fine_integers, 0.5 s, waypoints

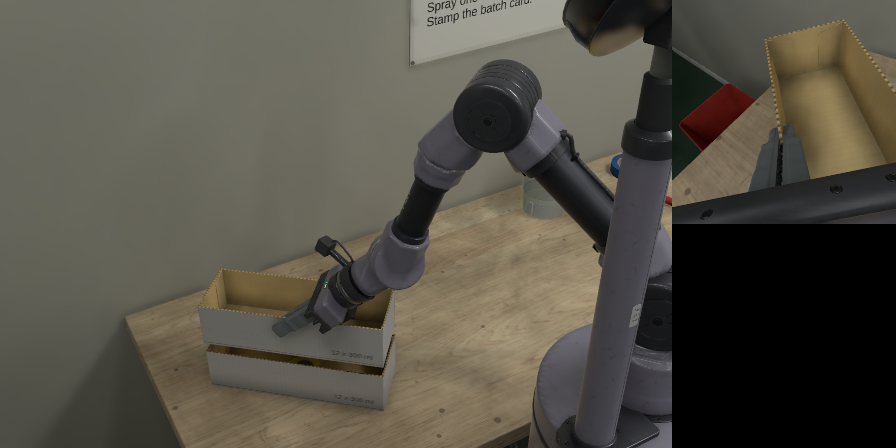R 462 391 170, 50 58 -65, 76 -65 0, 2. Camera -549 764 1092, 75 -36 -55, -46 -89 -4
46195,39072,16989,-23399,-10712,-10830,218

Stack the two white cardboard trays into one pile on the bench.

46194,39072,14789,-23369,-10639,-10815,25
